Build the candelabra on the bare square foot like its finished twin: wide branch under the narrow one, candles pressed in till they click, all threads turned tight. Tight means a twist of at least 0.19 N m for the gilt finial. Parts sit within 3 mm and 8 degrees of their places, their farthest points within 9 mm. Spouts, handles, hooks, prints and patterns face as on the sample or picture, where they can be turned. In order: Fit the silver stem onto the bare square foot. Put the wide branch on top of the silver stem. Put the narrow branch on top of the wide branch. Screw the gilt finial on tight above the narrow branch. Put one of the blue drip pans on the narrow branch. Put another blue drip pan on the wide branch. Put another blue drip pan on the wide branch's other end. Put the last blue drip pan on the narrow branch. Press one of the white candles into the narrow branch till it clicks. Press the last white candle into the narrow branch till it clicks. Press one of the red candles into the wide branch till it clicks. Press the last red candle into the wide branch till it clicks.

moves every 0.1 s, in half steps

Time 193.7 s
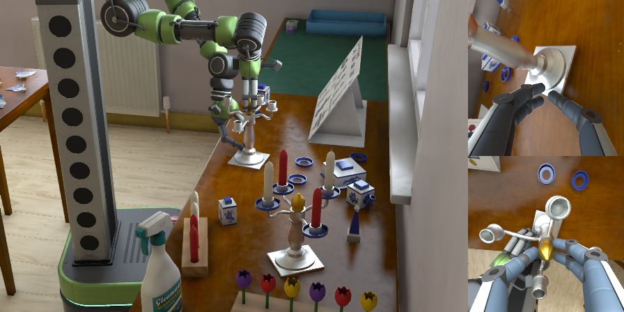C528 R508668644500600500502500400020t500481645i512519646m488518646e427608653 L504705658550570449422562508004t500511645i512490646m488490646e446599734

R501498498499594502500t500508497i500491497m500492498
R500498500499626502500
R500498500498634499500i500492498
R500498500500634497500 Lt500517505
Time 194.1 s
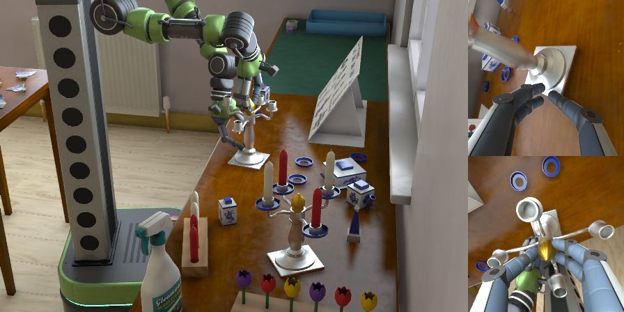C528 R508668644498600500440499420018t500481644i512517646m488517646e417607657 L504705658550570449422562508004t500512645i512490646m488490646e446599734

R500498500500628497500
R500498500498620499500
R500498500498586499500t500505499i500496499m500496499
R500498500500512497500t500501500i500499500m500499500
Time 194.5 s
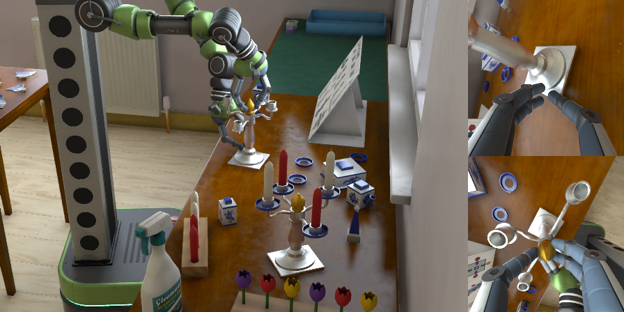C528 R509668644499600501402499480019t500481644i512517646m488517646e408606657 L504705658550570449422562508004t500511646i512490646m488490646e446599734

R499498502498442499500t500499500i500501500m500501500
R499500502498396499500t500498500i500503500m500503500 Lt500517505
R500500503500376500500t500498500m500503500
R502500501501368498500m500503500
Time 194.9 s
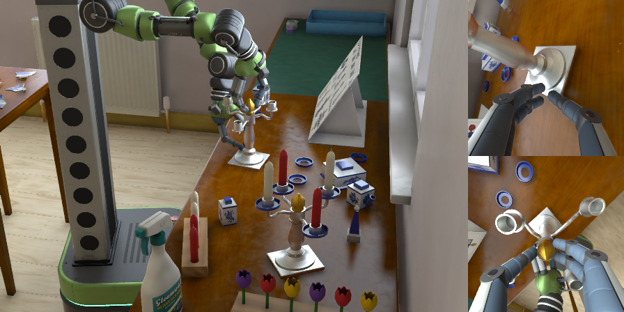C528 R508668644499600500423499437024t500478645i512520647m488519646e413607657 L504705658550570449422562508004t500511646i512490646m488490646e446599734

R502498501501366498500i500499500m500501500
R500498500501366498500t500503499i500496499m500497499
R500498500502370501500t500501500i500498500m500498500
R500498500502408501500t500501500i500498499m500499500
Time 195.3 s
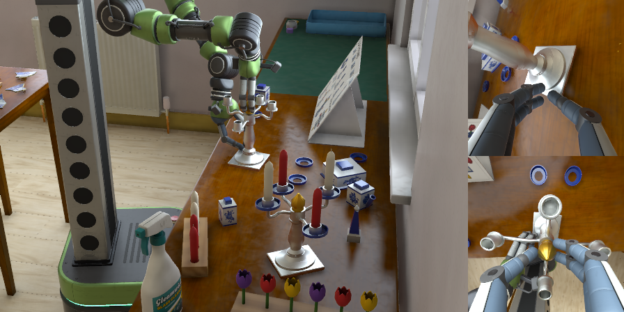C528 R508668644500600500494500400022t500479645i512519647m488519646e425608654 L504705658550570449422562508004t500511646i512490646m488490646e446599734

R502498501500452503500t500504499i500495498m500497499
Rt500509497i500492497m500494498
hold
Rt500508498i500492498m500493498
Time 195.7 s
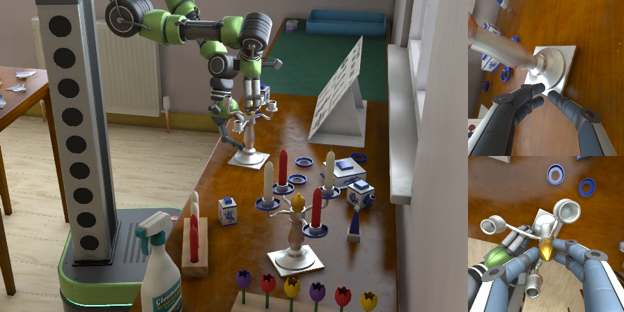C528 R508668644499600500515500401019t500482644i512518646m488518646e429608653 L504705658550570449422562508004t500511646i512490646m488490646e446599734

R500498500500506500500t500507498
R500498500500542500500m500493498
R500498500498586499500
R500500500498618499500
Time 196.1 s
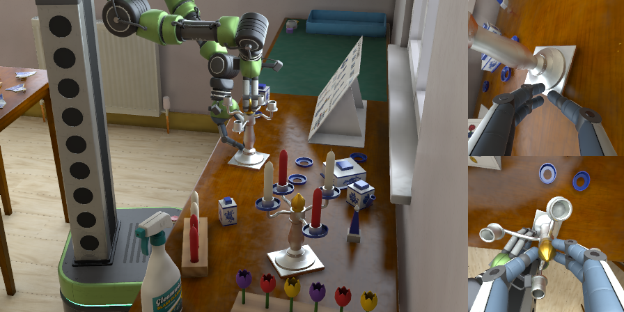C528 R508668644499600500493500400018t500482644i512517646m488518646e426608654 L504705658550570449422562508004t500511646i512490646m488490646e446599734

R500498500500630500500 Lt500517504
R500498500501634498500
R500500500501634498500
R500500500498626499500
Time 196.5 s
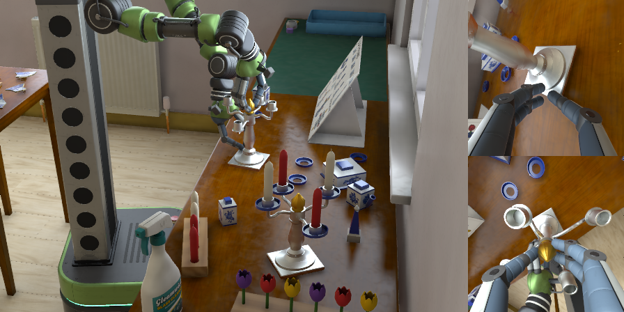C528 R509668644499600501422499438018t500482644i512517646m488517646e413607657 L504705658550570449422562508004t500511645i512490646m488490646e446599734

R497500500498618499500
R499498502t500504499i500496499m500497499
R499498502500496497500t500501500i500501500m500501500
R499500502498430499500t500499500i500502500m500502500
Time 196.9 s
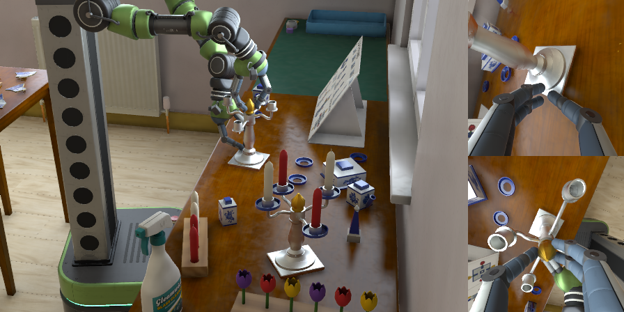C528 R509668644500600501402500479019t500481645i512518646m488518646e407606657 L504705658550570449422562508004t500511645i512490646m488490646e446599734

R499500502500390500500t500497500i500503500m500503500
R499500502500374500500
R500500503501368498500 Lt500517505
R502498501501366498500t500499500
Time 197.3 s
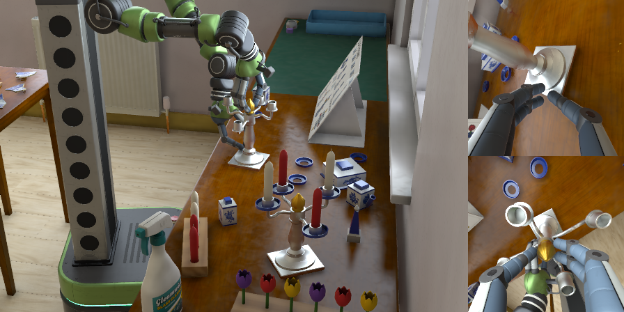C528 R508668644499600500441499420025t500478645i512520646m488520646e416607657 L504705658550570449422562508004t500511645i512490646m488490646e446599734

R500498500502366501500t500502500i500497500m500498500
R500498500502386501500t500506499i500494499m500495499
R500498500502466501500t500499500i500499500m500500501
R500498500500554500500t500503499i500497499m500498499
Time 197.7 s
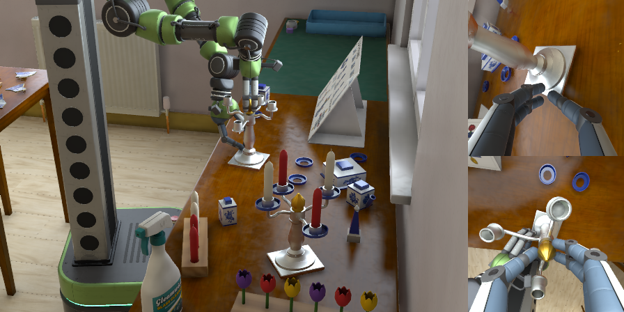C528 R508668644500600500501500400021t500480645i512518646m488519646e427608653 L504705658550570449421561508004t500511645i512490646m488490646e446599734

R500498500499612502500t500507498i500495498m500495499
R499498502500630500500t500509497i500493498m500493498
R499500502500634500500
R500500500501632498500t500508497i500493498m500493498
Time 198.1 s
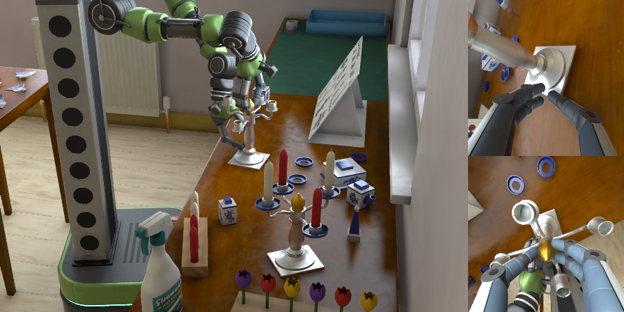C528 R509668644499600500434499425019t500481644i512517646m488518646e416607657 L504705658550570449422562508004t500511645i512490646m488490646e446599734

R500498500500626497500
R499498502498616499500t500508498i500494498m500494498
R499498502498558499500t500503499i500498499m500498499
R500498503500482497500t500499500i500501500m500501500
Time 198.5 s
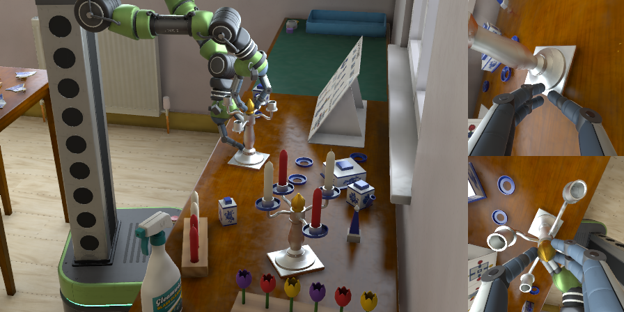C528 R508668644499600501402499482019t500481644i512516646m488517646e408606657 L504705658550570449422562508004t500511645i512490646m488490646e446599734

R499498502500420497500t500498500i500502500m500502500
R499498502498386499500t500498500i500502500m500503500
R500500503501372498500m500502500
R500500503501366498500
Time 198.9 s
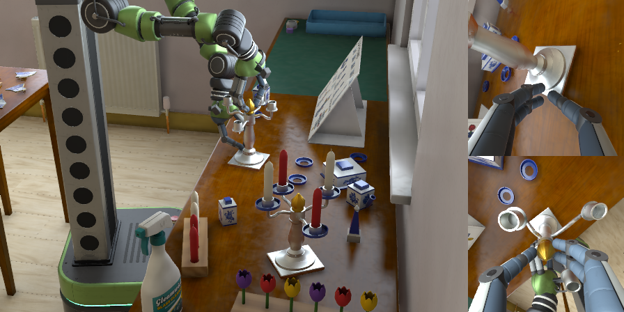C528 R508668644499600500421499438024t500478645i512519646m488519646e414607657 L504705658550570449422562508004t500511646i512490646m488490646e446599734

R502498501501366498500t500499501
R500498500500366500500t500503500i500497500m500497500
R500498500502400501500t500507498i500494499m500494499
R500500500500486503500t500510497i500492498m500493498
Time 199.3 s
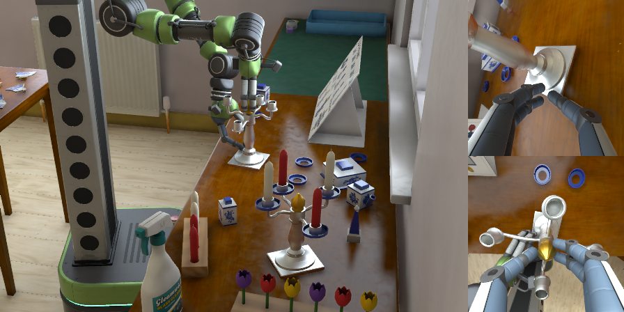C528 R508668644500600500499500400021t500480645i512518646m488518646e426608654 L504705658550570449422562508004t500511646i512490646m488490646e446599734

R500500500500568503500m500494498
R500498500500616500500t500508498i500492498m500493498
R500498500500632500500i500493498
R500498500500634500500
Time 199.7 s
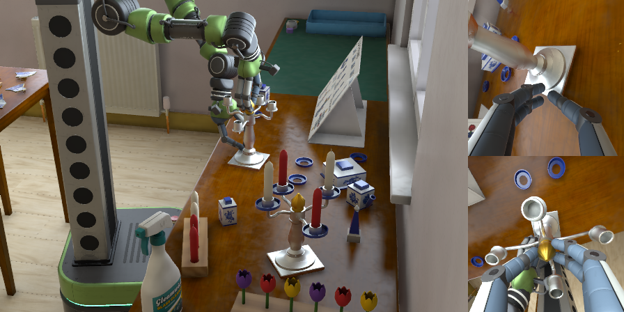C528 R508668644499600500447499415018t500481644i512517646m488517646e418607656 L504705658550570449422562508004t500511646i512490646m488490646e446599734

R500500500498632499500
R500500500498624499500
R500500500498608496500t500506498i500494499m500495499
R500500500500544497500t500502499i500498499m500498499
